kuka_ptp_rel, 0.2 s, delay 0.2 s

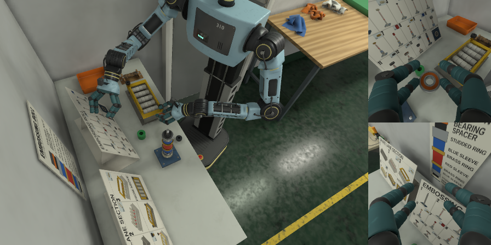R joints 32 29 -28 102 34 -59 100, 638 -136 1128, 75 35 -56, 42 -91 0, 51, tips 19 -34 131, 19 34 131, -19 34 131, -19 -34 131. L joints 6 31 -48 113 43 -37 70, 399 -38 965, 37 -76 -54, -90 -44 0, 31, tips 19 24 131, 19 -24 131, -19 -26 132, -19 26 132. Torso joints 850. Base. Camera 872 422 1893, -46 -31 -83, -64 76 7

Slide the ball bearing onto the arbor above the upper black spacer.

R: GRIP(51.7)
L: PTP_REL {A1 0.35, A2 0.44, A3 5.19, A4 4.42, A5 -1.50, A6 -5.58, A7 5.41}
L: GRIP(31.5)
L: SET_middle({middle_x 0.0, middle_y 1.0, middle_z -0.2})
